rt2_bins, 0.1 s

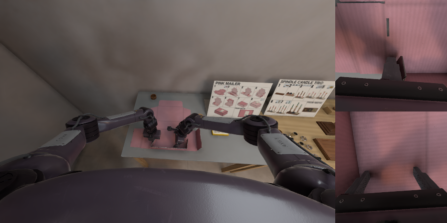R 419 -36 17, 0 25 -97, 100 0 0, 98. L 396 124 26, -14 0 -99, -9 -100 1, 0. Base. Camera 123 5 824, 56 3 -83, 5 -100 0

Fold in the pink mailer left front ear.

0 128 128 128 128 128 128 28 124 121 128 130 130 133 255 128 128 128
